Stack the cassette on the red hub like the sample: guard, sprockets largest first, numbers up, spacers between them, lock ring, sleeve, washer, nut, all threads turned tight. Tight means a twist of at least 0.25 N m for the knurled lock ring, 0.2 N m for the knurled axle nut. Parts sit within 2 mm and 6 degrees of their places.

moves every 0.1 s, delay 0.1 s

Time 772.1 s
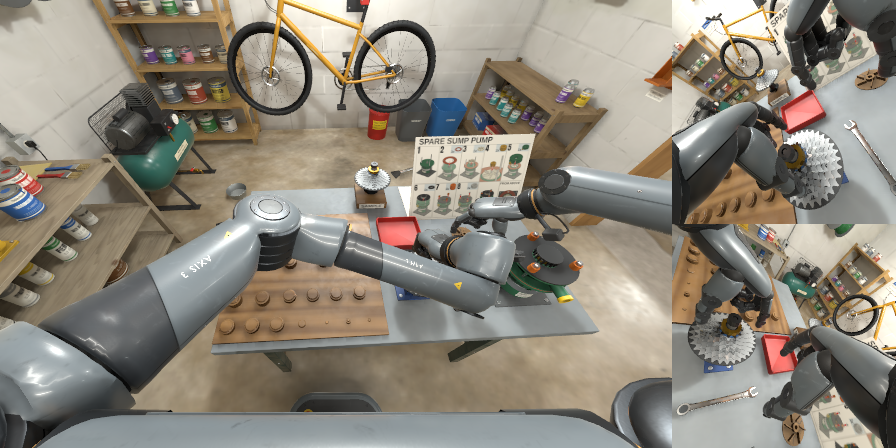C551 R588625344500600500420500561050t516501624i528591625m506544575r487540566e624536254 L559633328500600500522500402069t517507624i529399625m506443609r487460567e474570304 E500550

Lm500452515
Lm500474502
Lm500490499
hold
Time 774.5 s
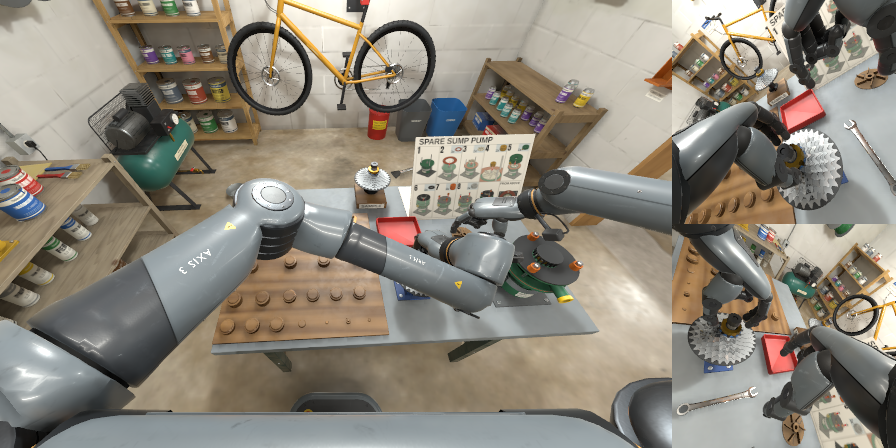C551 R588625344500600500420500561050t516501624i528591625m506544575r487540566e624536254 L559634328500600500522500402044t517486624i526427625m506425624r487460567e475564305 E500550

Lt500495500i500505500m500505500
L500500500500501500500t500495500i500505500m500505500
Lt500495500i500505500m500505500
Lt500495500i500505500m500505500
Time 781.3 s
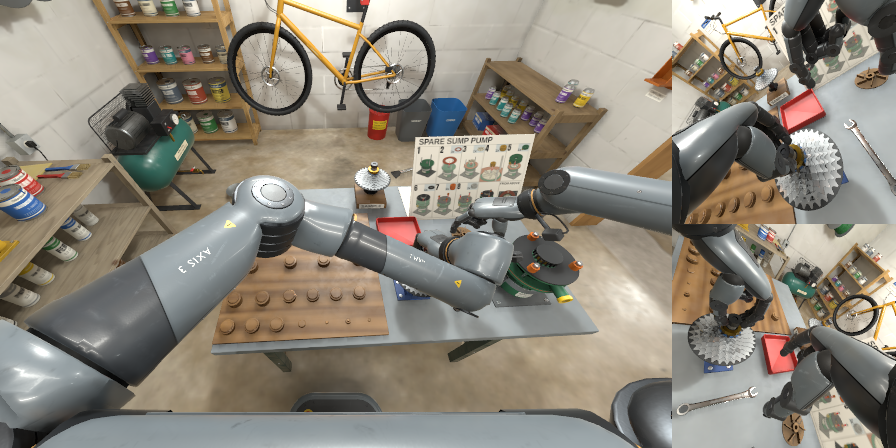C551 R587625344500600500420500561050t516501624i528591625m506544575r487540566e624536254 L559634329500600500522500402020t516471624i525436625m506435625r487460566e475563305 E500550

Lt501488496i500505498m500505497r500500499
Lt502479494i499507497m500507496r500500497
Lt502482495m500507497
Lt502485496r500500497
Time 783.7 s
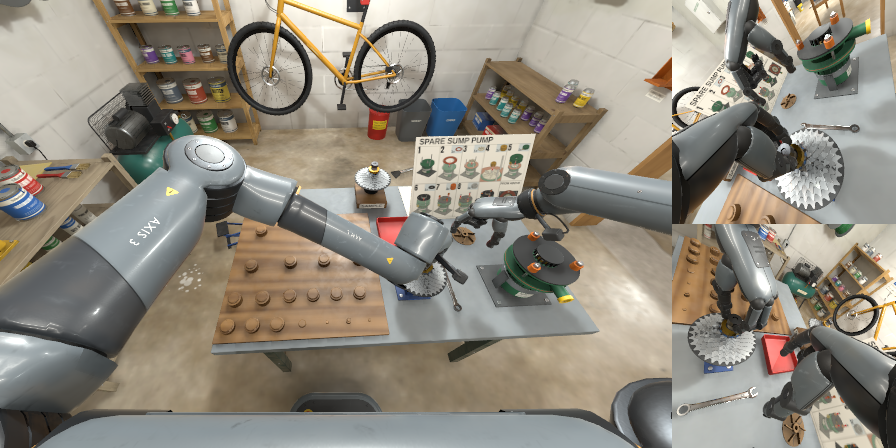C551 R588624344500600500420500561050t516501624i528591625m506544575r487540566e624536254 L558634328500600500429500430017t518470624i525437625m506437624r486457556e455553313 E500550

hold
hold
L500499501500510500500t499479493m500508497
L500499501500521500500
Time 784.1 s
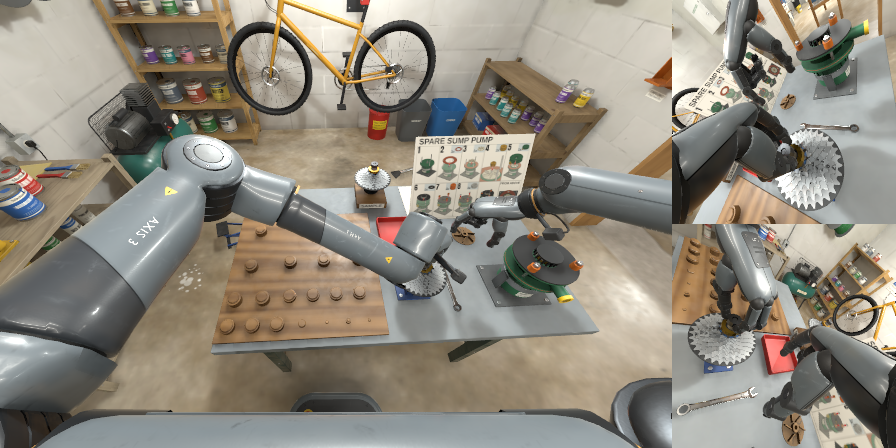C550 R588624344500600500420500561050t516501624i528591625m506544575r487540566e624536254 L558634328500600500427500432017t518470624i525437625m506437624r486457556e454552313 E500550

L500500501500531501500e500478501
L500500500499539501500
L500499501500528500500
L500499502500511499500
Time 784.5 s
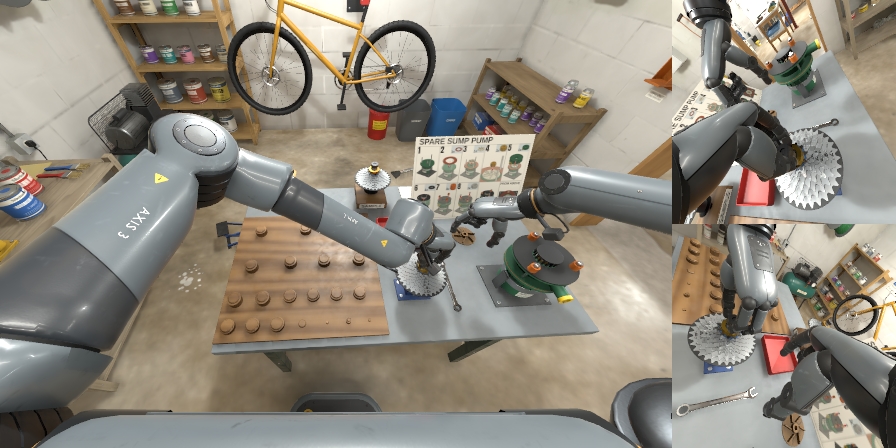C550 R588624344500600500420500561050t516501624i528591625m506544575r487540566e624536255 L558634328499600500404499472016t519469624i525437624m506436624r486457556e457542313 E500550

L500499503t496480493
hold
Lt497483494i500507498m500508497
L500499502t498493498i500503499m500503499
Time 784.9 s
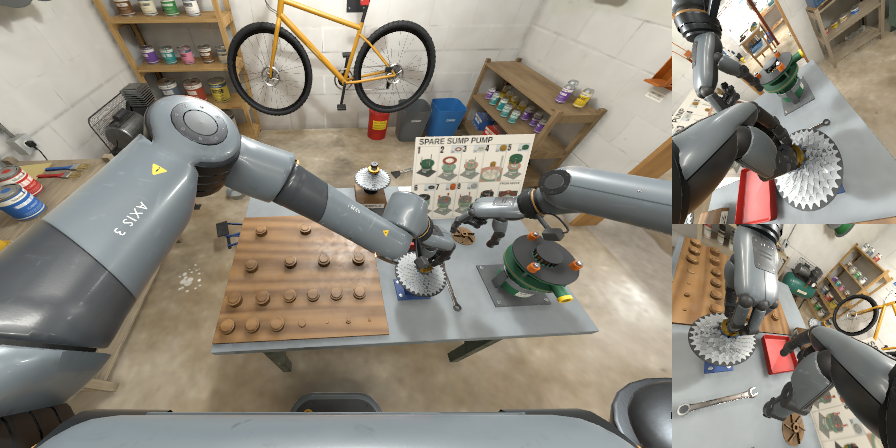C550 R588624344500600500420500561050t516501624i528591625m506544575r487540566e624536255 L558634328500600499403500476016t520469624i525438624m506436624r486457556e457541313 E500550

Lt500501500i500499500m500499500
Lt500501500i500499500
L499500501500499500500t499501500i500498500m500498500
L499500501500497500500t499501500i500498500m500497500
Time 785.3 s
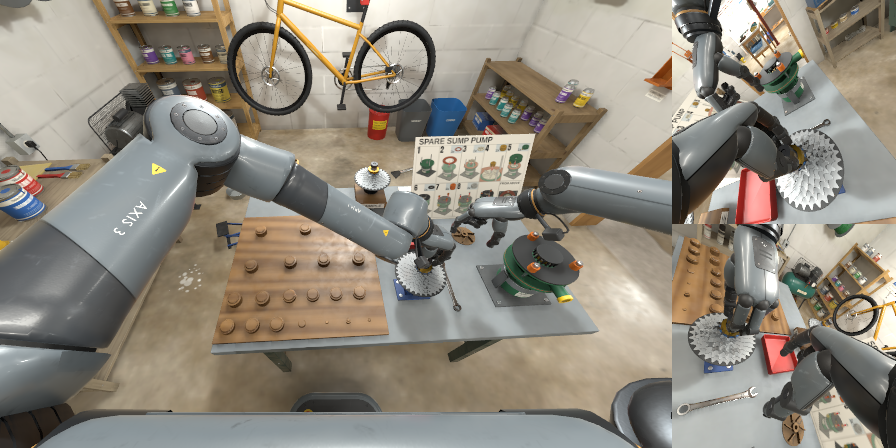C551 R587624344500600500420500561050t516501624i528591625m506544575r487540566e624536254 L558634328500600500403500476020t521472624i525436624m506435625r486457556e456542313 E500550

L499500501500495500500t499504500i500495500m500495500r500500501
L500501500500480500500t497505500i500495500r500501505
L500501499500460500500r500503506e493532501
L500500499500449499500r500502507
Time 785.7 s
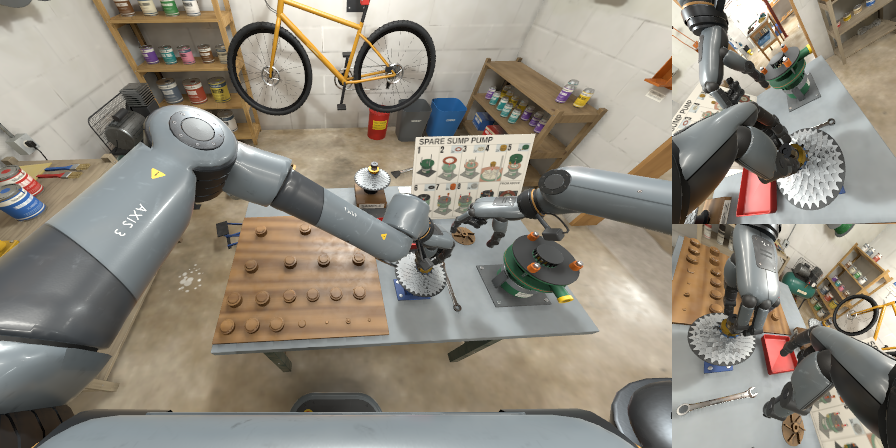C551 R587625344500600500420500561050t516501624i528591625m506544575r487540566e624536254 L558635328499600499411499454029t519476624i526431624m506430625r487458559e454550313 E500550

L501499499501447499500t499500500r500501505e520525495
L502500499501447500500r500500504
L502500499501448500500e536516489
L501500498501465500500
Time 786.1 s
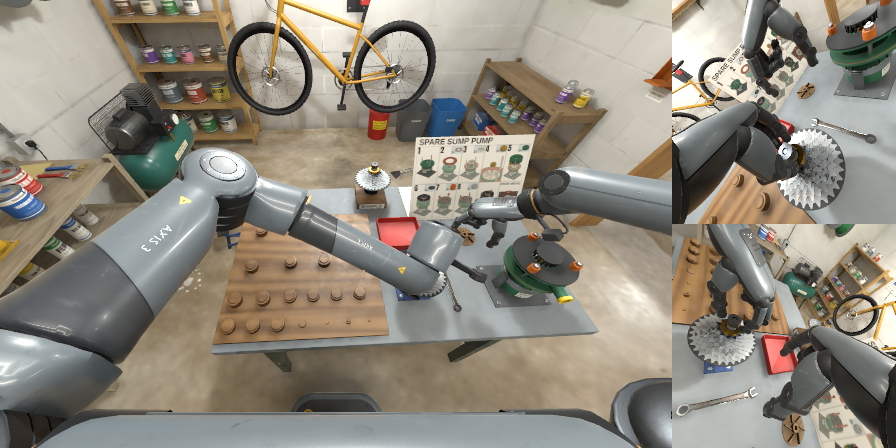C550 R588625344500600500420500561050t516501624i528591625m506544575r487540566e624536254 L558634329501600499470499405030t517477624i526430624m506430625r487460566e465560310 E500550

L500500499501486501500r500500501
hold
L499500500500500500500
Lt499497500i500501500m500502500
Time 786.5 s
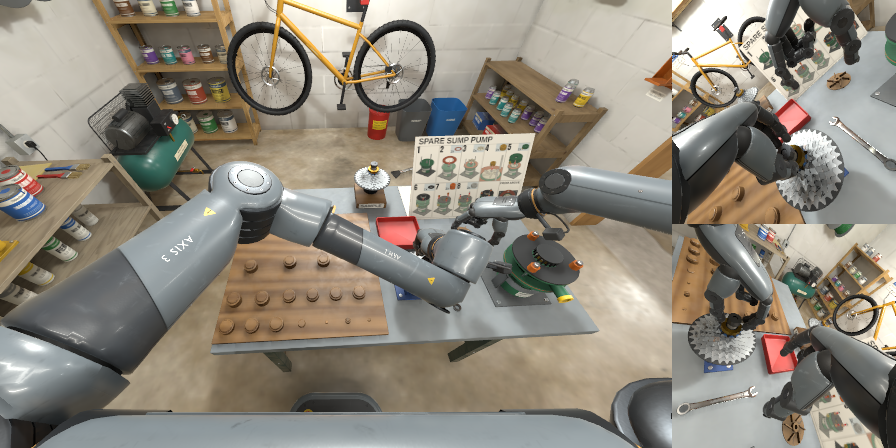C551 R587624344500600500420500561050t516501624i528591625m506544575r487540566e624536254 L558634329500600500491500400030t517477624i526430624m506430625r487460567e468560309 E500550

Lt499494500i500504500m500505500
Lt500494500m500505500
Lt500494500i500504500m500505500
Lt500500499i500504500m500505500
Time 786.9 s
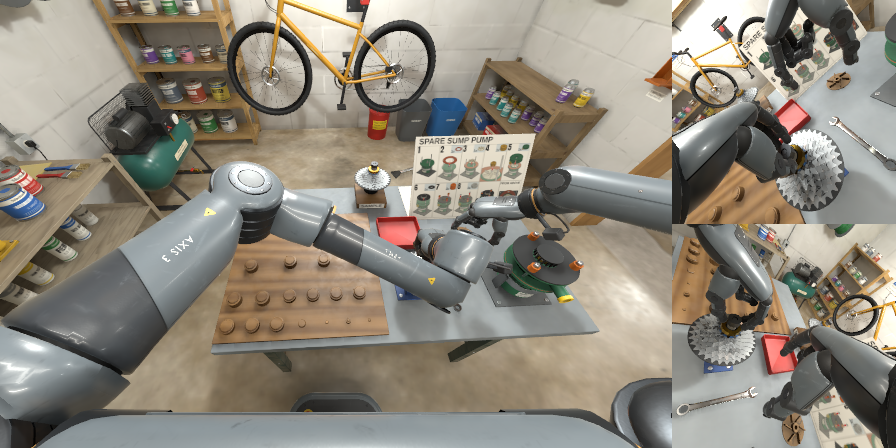C551 R587624344500600500420500561050t516501624i528591625m506544575r487540566e623536254 L558634328500600500491500400022t516473624i525434624m506434625r487460567e468560309 E500550

Li500504500m500501500
Lt501494499i500501500m500502499
Lt502480495i500506498m500507497r500500498
Lt503471491i499510497m500512495r500500497
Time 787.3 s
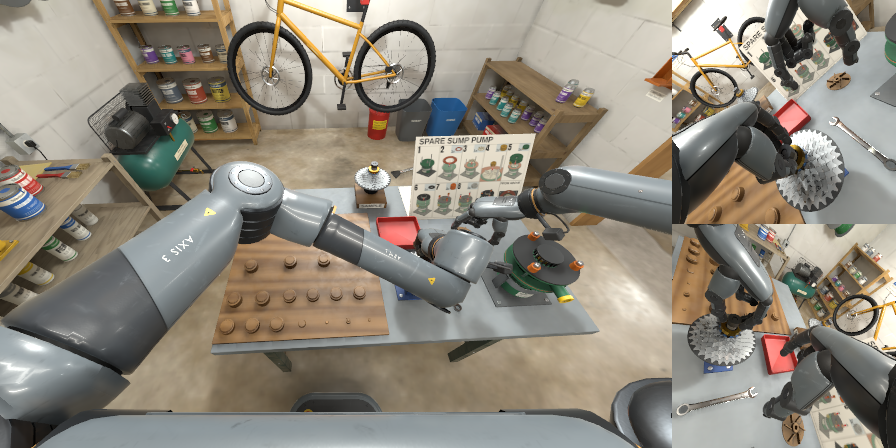C551 R587624344500600500420500561050t516501624i528591625m506544575r487540566e624536254 L559634328500600500491500400020t516473624i525436625m506436625r487460567e468560309 E500550

hold
Li499511497m500513495r500500497
Li499511496r500500497
Lt503473490i499512496m500514494
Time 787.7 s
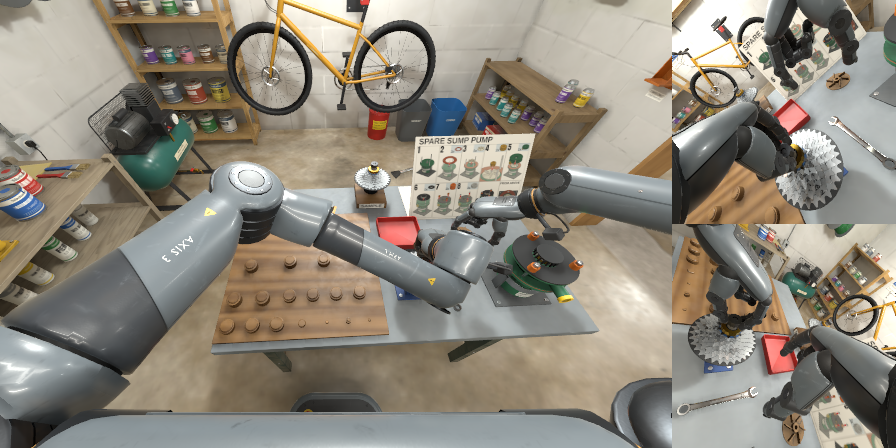C550 R587624344500600500420500561050t516501624i528591625m506544575r487540566e624536254 L559634328500600500491500400017t516470624i525437625m506436625r487460562e468560309 E500550

Lt504470488i499513495m500515493r500500497
Lt504468487i499514495m500516493
Lt505465484i499515494m500517492r500500497
Lr500499498
Lr500499498
Lt504466485
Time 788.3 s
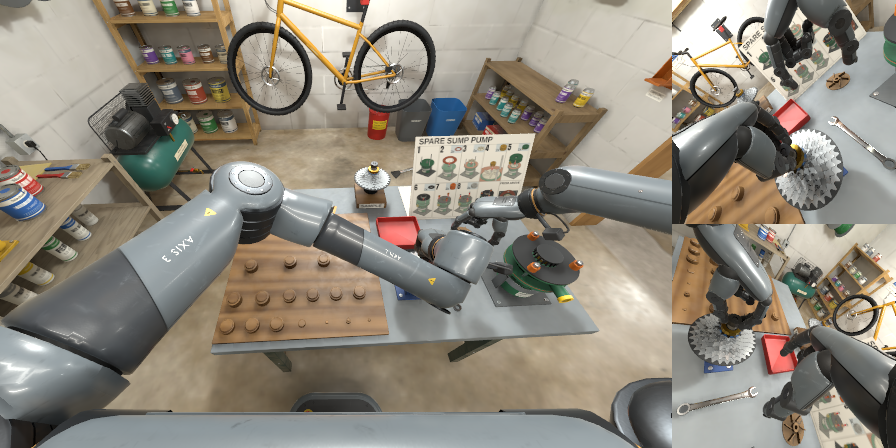C550 R587624344500600500420500561050t516501624i528591625m506544575r487540566e624536254 L559634328500600500491500400016t517469624i525437624m506436625r487459558e468560309 E500550

hold
L499499501500501500500r500499499
L499499501500505500500
L499500501500509500500
L499500501500512500500
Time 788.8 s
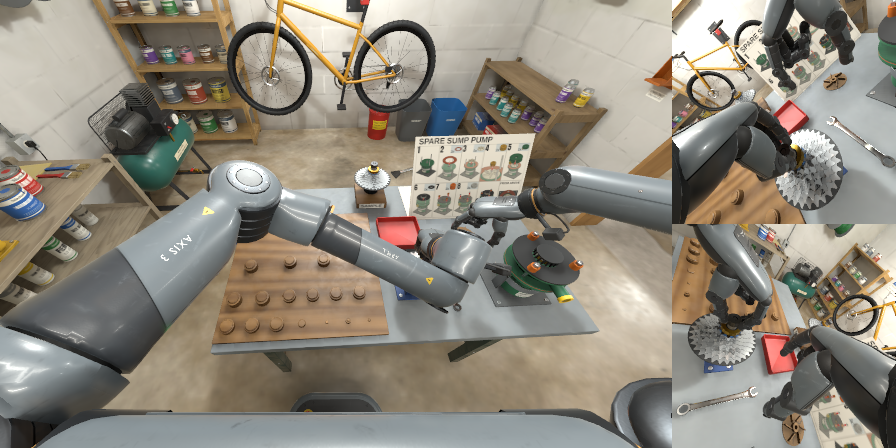C550 R587624344500600500420500561050t516501624i528591625m506544575r487540566e624536254 L559634328500600500484500401016t517469624i525437624m506436625r487458557e466560309 E500550

L499499501500513500500
L500499501500513500500
L500500501500513500500
L500499501500513500500e491493503
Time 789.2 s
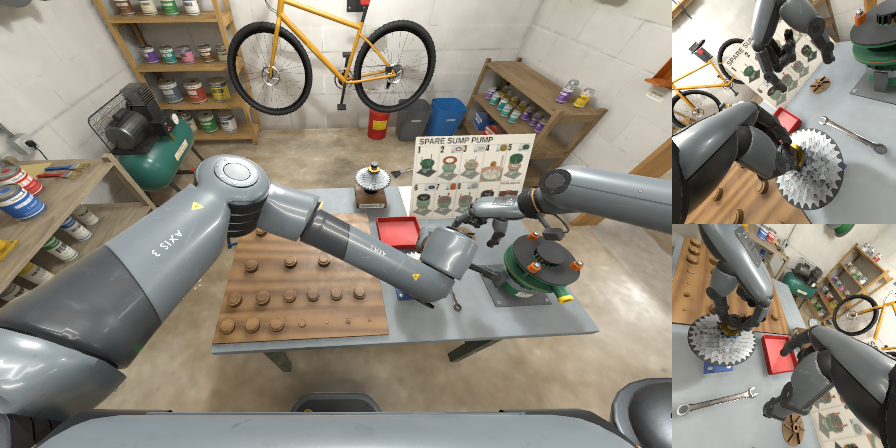C550 R588624344500600500420500561050t516501624i528591625m506544575r487540566e624536254 L558634328500600500466500406016t519469624i525436624m506437624r486458557e462558311 E500550

L500499500500513500500
L500500500500513500500t500466485i499516494m500515493r500499500
L501500500500513500500
L501499500500513500500
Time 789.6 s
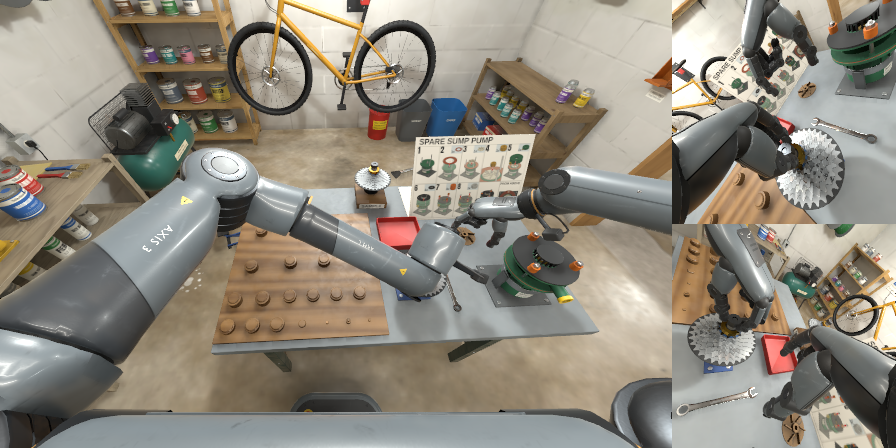C551 R588625344500600500420500561050t516501624i528591625m506544575r487540566e624536254 L558634328500600500449500414015t520469624i525436624m506438624r486457557e459557312 E500550

L501499500500513500500t498467485i499517494m500514493
L501499500500509500500
hold
hold
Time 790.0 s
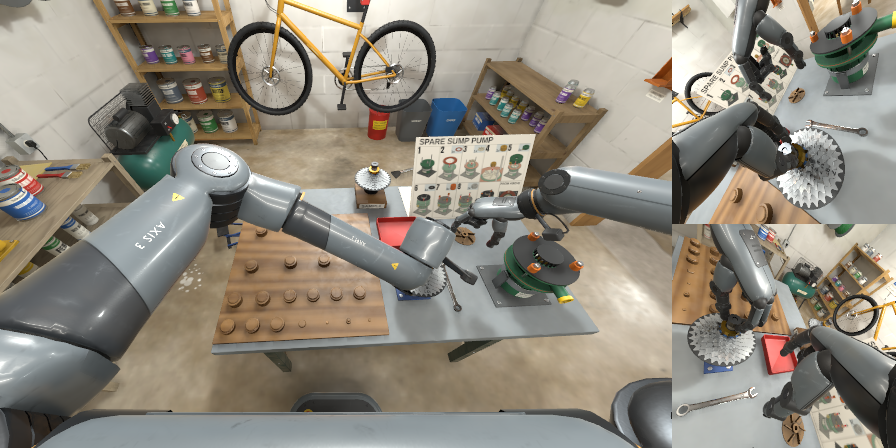C551 R588625344500600500420500561050t516501624i528591625m506544575r487540566e624536254 L558634328500600500439500421015t520469624i525436624m506438624r486457557e457556312 E500550

Lt497479493i499511497m500509497
L501500499t499496499i500502499m500502499
Lt500501500i500499500m500499500
L501500499500500500500t500501500i500499500m500498500
L501500499500498500500t500501500i500498500m500498500
L501500499500493500500t500502500i500498500m500498500e505499499
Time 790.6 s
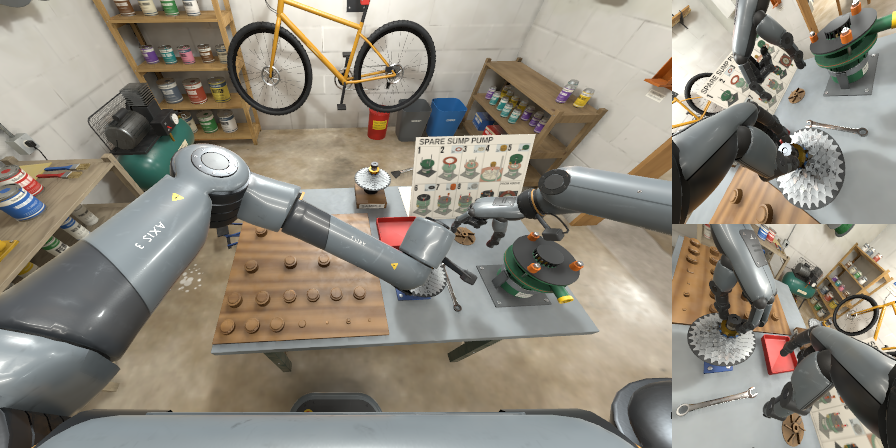C551 R588625344500600500420500561050t516501624i528591625m506544575r487540566e624536254 L558634328500600500440500420020t521471624i525434624m506436624r486457557e457556312 E500550

L501500499500477499500t498507499i501494500m500494499r500501503
L501500500500464499500t497506499i500496500m500493499r500502506e524512493
L500500499500473500500t497504500i500499500m500495500r500503507
Lt498500500i500501500m500499501r500502506
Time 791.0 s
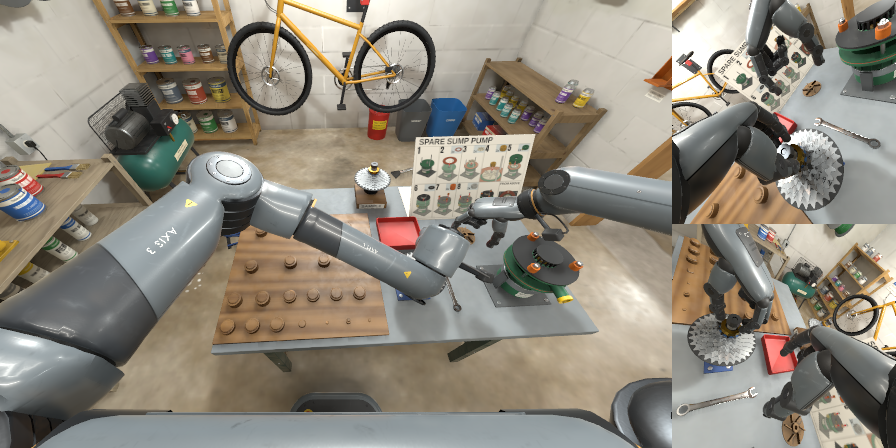C551 R588625344500600500420500561050t516501624i528591625m506544575r487540566e624536254 L559634328501600499471500404031t519477623i526429624m506430624r487459561e464559310 E500550

L499500500500498500500r500501504
Lt499499500
Lt499497500i500502500m500502500r500500502
Lt499495500i500504500m500505500
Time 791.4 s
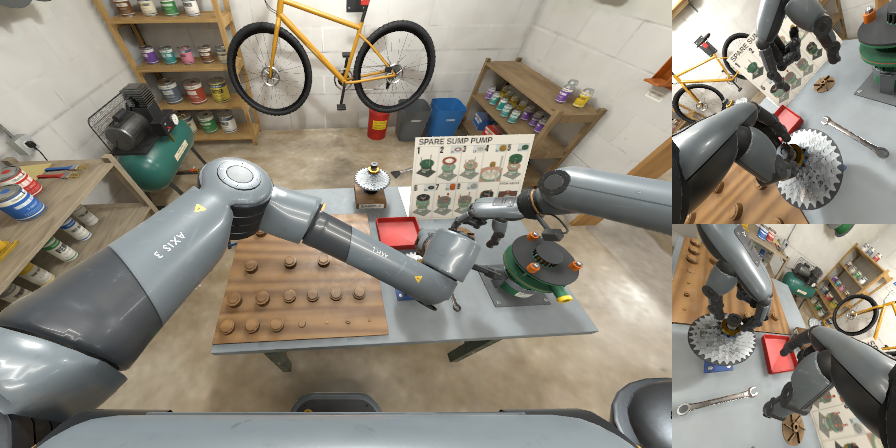C551 R588625344500600500420500561050t516501624i528591625m506544575r487540566e624536254 L558635328501600499475500403030t517477623i526430624m506430625r487460566e464560310 E500550

Lm500505500
Lt500496500i500504500m500505500
Lt500496500i500504500m500502500
Lt500501500i500504500m500500499
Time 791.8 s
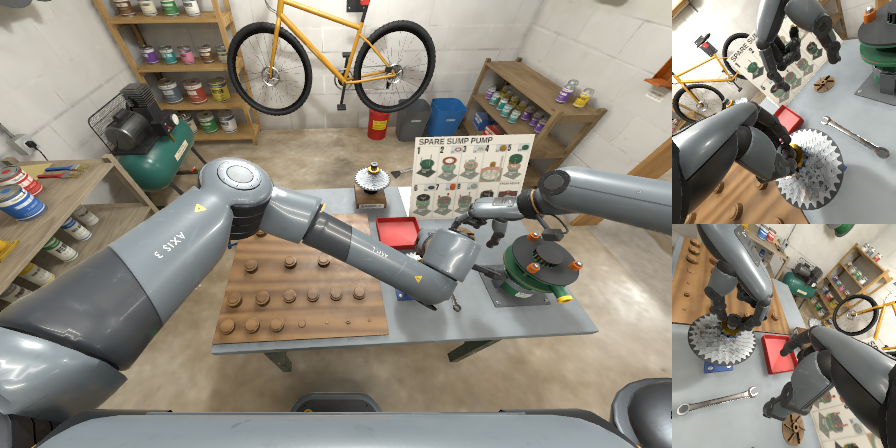C551 R587625344500600500420500561050t516501624i528591625m506544575r487540566e624536254 L558635328500600500475500403021t516472624i525434625m506434625r487460567e464560310 E500550

Lt501489497i500505499m500506498r500500499
Lt503476492i499511496m500512495r500500497
Lt503474491i499512496m500513495
Lt503478492i499510496m500511495r500500497
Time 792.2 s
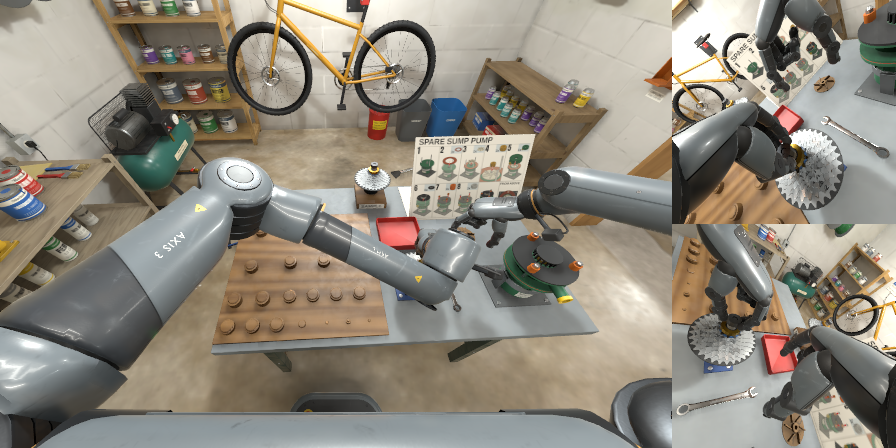C551 R587625344500600500420500561050t516501624i528591625m506544575r487540566e624536254 L558635328500600500475500403017t516470623i525436624m506436624r487460565e464560310 E500550

L500499500t503477491i499512496m500513495r500500497
Lt503476491r500500497
Lt503474491i499513496m500514495r500500497
Lt504474490r500500497
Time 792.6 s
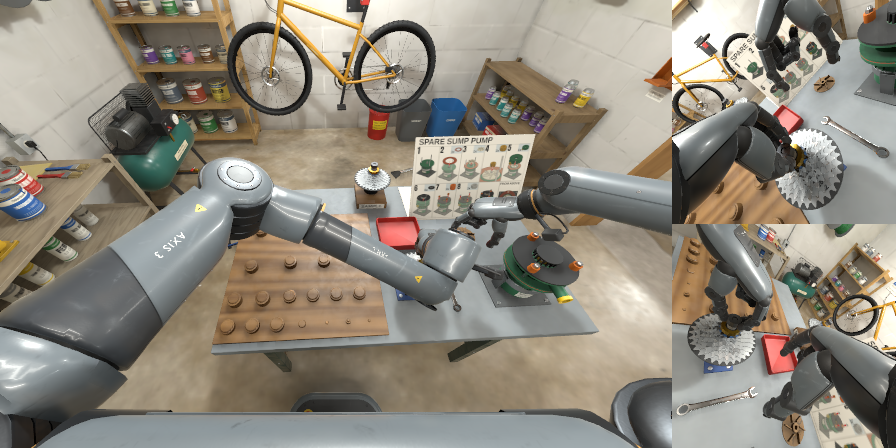C551 R587625344500600500420500561050t516501624i528591625m506544575r487540566e624536254 L558635328500600500475500403017t516470623i525436624m506436624r487460561e464560310 E500550

Lt504473490i499514496m500514494
Lr500499498
hold
Lt505471488i499514495m500515493r500499498
L500500500500501500500t505470488i499515495r500499498
L500500500500505500500t505470487m500516493r500499499
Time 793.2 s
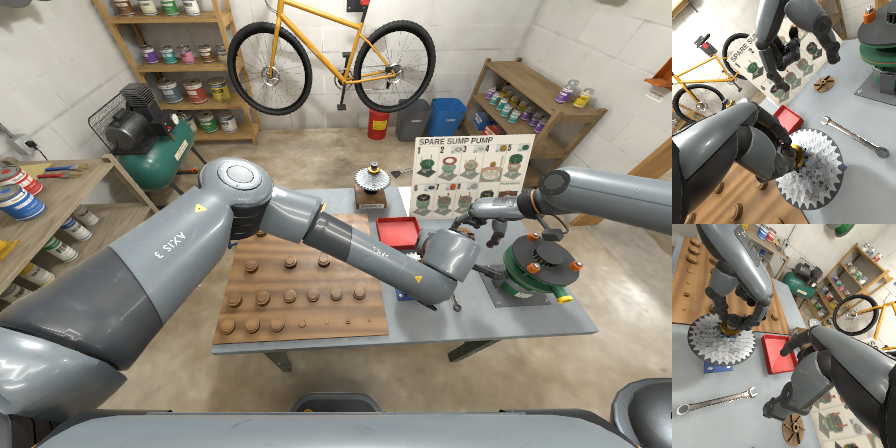C551 R588625344500600500420500561050t516501624i528591625m506544575r487540566e624536254 L558635328500600500475500403017t516470623i525436624m506436624r487459558e464560310 E500550

L500499500500509500500t506468486i499516494r500498499
L500499500500511500500m500516493
L500499500500512500500t505468486
L500499500500512500500
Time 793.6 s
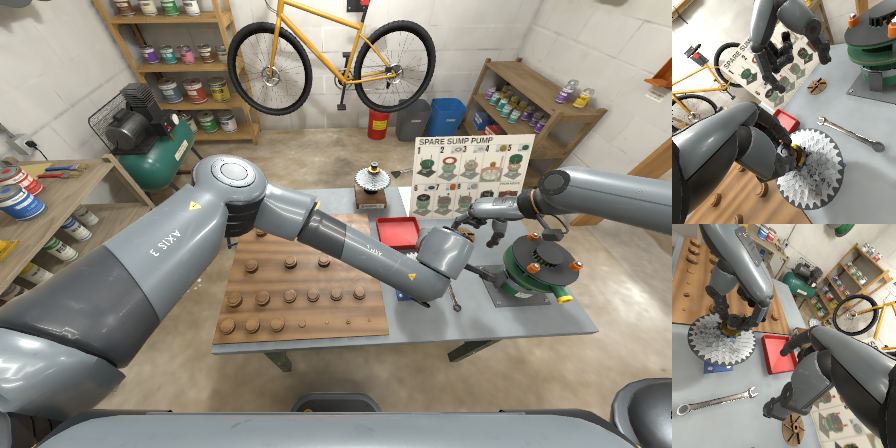C551 R588625344500600500420500561050t516501624i528591625m506544575r487540566e624536254 L558635328500600500462500407016t518469623i525436624m506437624r486457556e461559311 E500550

L500499500500512500500e493492503
L501500499500512500500
L501499499500512500500t501468486
L501499499500512500500
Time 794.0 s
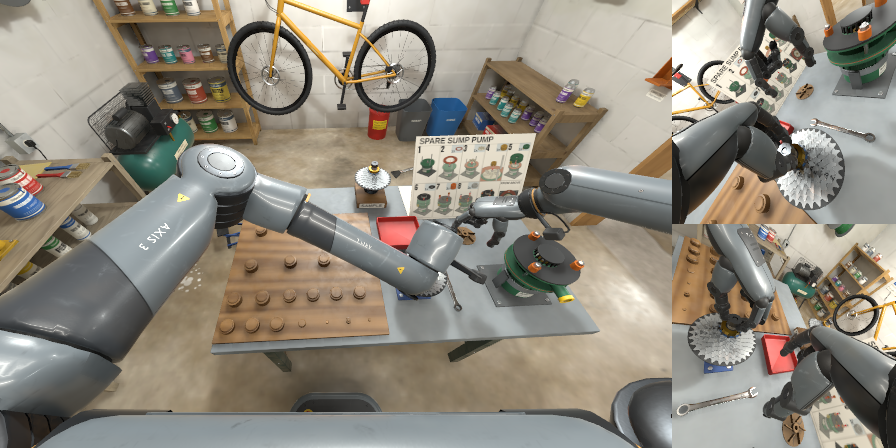C551 R588624344500600500420500561050t516501624i528591625m506544575r487540566e624536254 L558634328500600500446500416015t520469623i525436624m506438624r486457556e458555312 E500550

L501499499500511500500
L501499499500507500500t498469486m500513494
hold
hold
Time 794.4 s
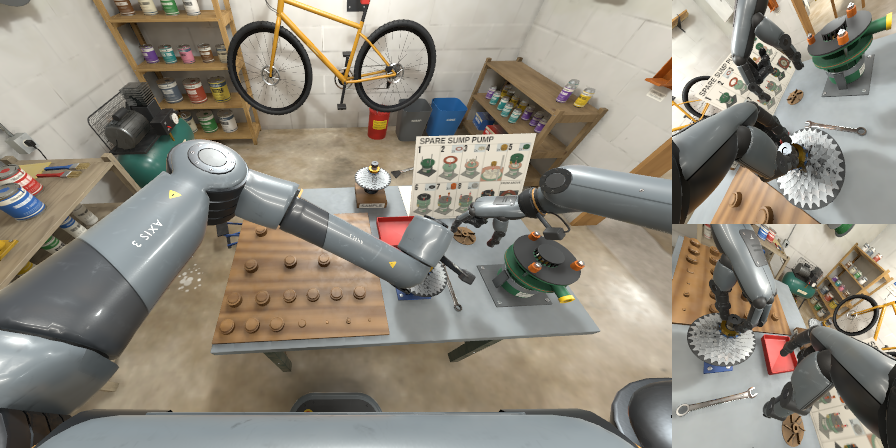C551 R588624344500600500420500561050t516501624i528591625m506544575r487540566e624536254 L558634328500600500436500423015t521469623i525436625m506439624r486457556e456555312 E500550

L501500499500506500500
L501500499499511500500t496469486
L501499499499513500500
L501499499500512500500
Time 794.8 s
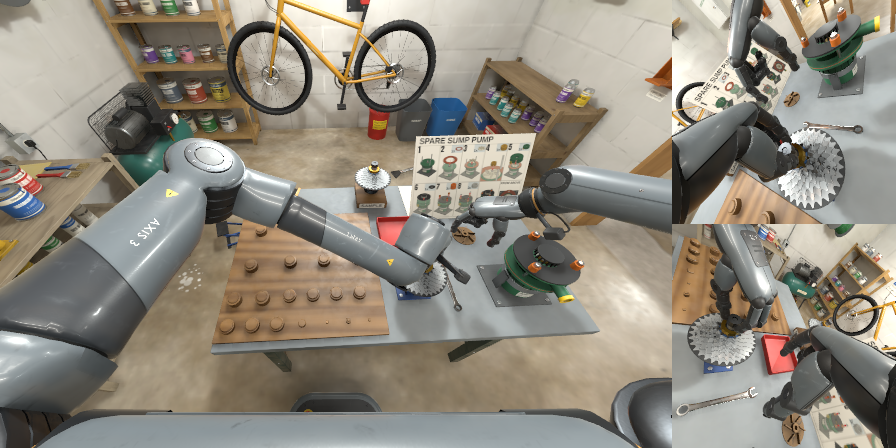C551 R588624344500600500420500561050t516501624i528591625m506544575r487540566e624536254 L558634328500600499429500429015t521469623i525435625m506439624r486457556e454554313 E500550

hold
L501499498500503500500t495469486i499518493
hold
Lt494469486
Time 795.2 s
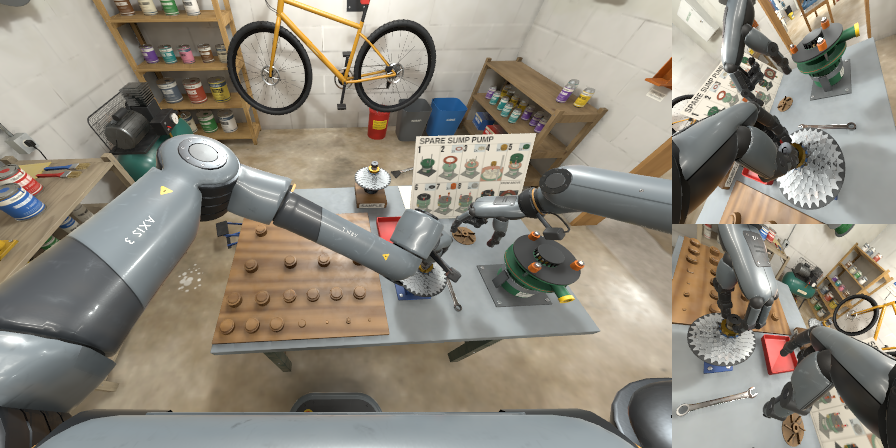C551 R588624344500600500420500561050t516501624i528591625m506544575r487540566e624536254 L558634328500600500424500435015t521469623i525435625m506439624r486457556e453553313 E500550

Lt495476491i499514496m500509496
Lt498492498i500505499m500503499
Lt501500500i500499500m500499500
Lt501501500i500499500
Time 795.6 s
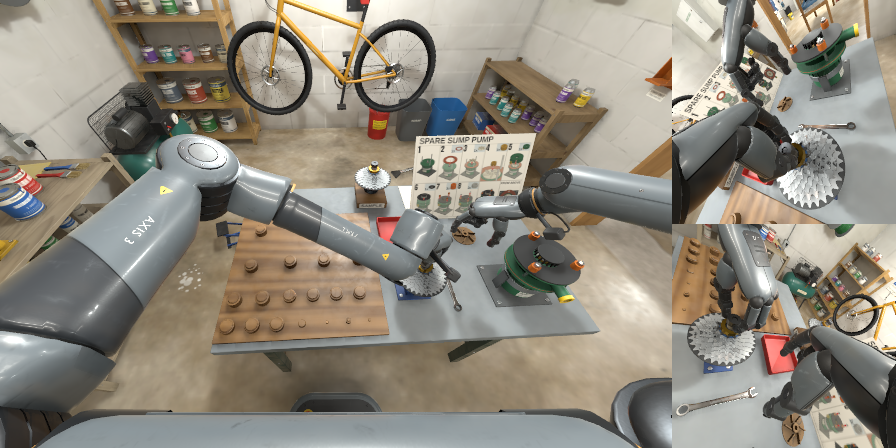C551 R588624344500600500420500561050t516501624i528591625m506544575r487540566e624536254 L558634328500600500424500435017t520470623i525434625m506438624r486457556e454553313 E500550

Lt500501500i500498500m500498500
Lt500502500i500498500m500498500
L501500499t499506500i500495500m500494500r500501502
Lt497512500i501490500m500488500r500502505
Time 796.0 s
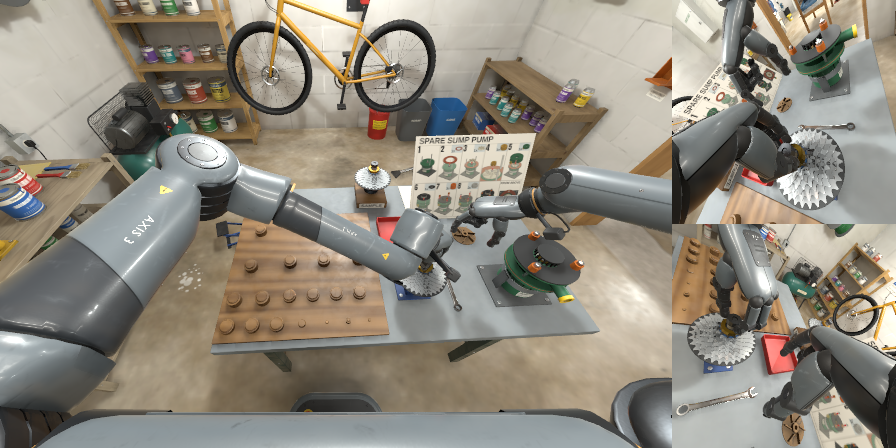C551 R587624344500600500420500561050t516501624i528591625m506544575r487540566e624536254 L558633328500600500423500436022t521472623i525432625m506434625r486457556e453553313 E500550

Lt497510500i501493500m500488500r500503506
Lt497506500m500493500r500502507
Lm500499500r500501505
Lt499500500r500500504
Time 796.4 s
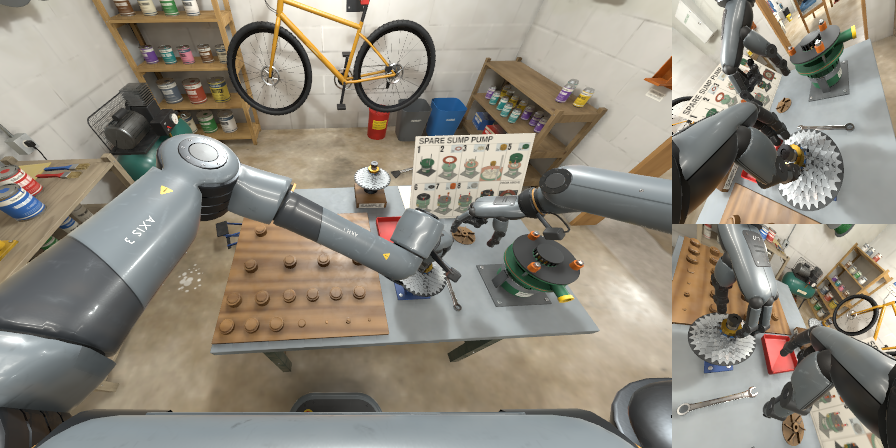C551 R587624344500600500420500561050t516501624i528591625m506544575r487540566e624536254 L558633328500600500423500436042t518482624i526424625m506423625r487460564e454553313 E500550

hold
hold
hold
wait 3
L499489499t500506500i501495500m500494500e500490501
